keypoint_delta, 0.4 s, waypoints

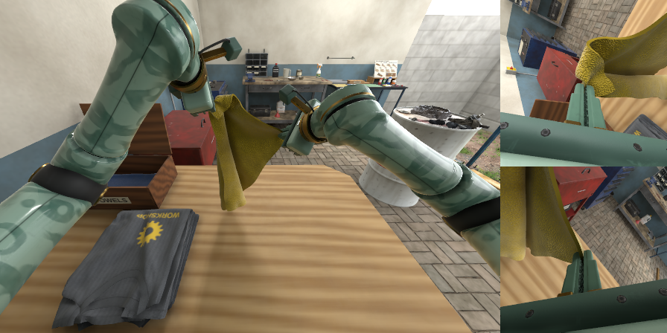R 93 197 420, -28 51 81, 45 -68 58, 3. L -101 111 427, 4 57 82, 22 80 -56, 2. Base. Head 0 36. Camera 1395, 0 59 81, 100 0 0

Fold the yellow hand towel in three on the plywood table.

R496450506528508503516510497 L496500504492498501498505497
